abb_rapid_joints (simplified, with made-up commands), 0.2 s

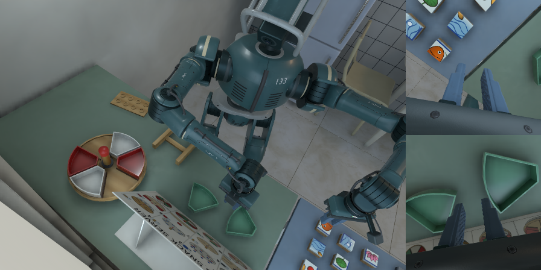R joints 99 13 -101 82 101 -82 -84, 483 -9 100, 0 0 -100, 48 88 0, 24. L joints 113 49 -107 90 -75 91 -135, 500 278 181, 1 -1 -100, 11 -99 1, 24. Torso joints 323. Base. Camera 826 -151 870, -61 0 -79, -19 97 14
T_ROB_R: MoveAbsJ [99.3,12.7,-101.0,82.1,100.6,-82.4,-83.5], v10, fine, tool0;
T_ROB_R: g_MoveTo 24.2;
T_ROB_L: MoveAbsJ [113.0,49.1,-106.6,89.9,-75.2,90.7,-135.2], v10, fine, tool0;
T_ROB_L: g_MoveTo 23.6;
Set_torso [323.2];
Set_base [0.0,0.0,0.0];

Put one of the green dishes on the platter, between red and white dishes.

T_ROB_R: MoveAbsJ [97.4,7.0,-102.4,75.0,99.9,-80.3,-90.4], v200, fine, tool0;
T_ROB_L: MoveAbsJ [113.2,49.1,-106.5,89.8,-75.0,90.9,-135.1], v10, fine, tool0;
Set_torso [320.8];
